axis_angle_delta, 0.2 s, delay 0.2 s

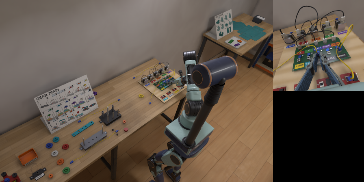R 500 -351 48, 73 3 -68, 4 -100 0, 11. Base. Camera -339 941 1384, 49 -51 -71, -65 -76 9

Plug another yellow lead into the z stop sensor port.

position: 0.0 0.0 0.0; rotation: 0.04 0.99 -0.16 1.7; gripper: 0.0
base: 0.0 0.0 0.0
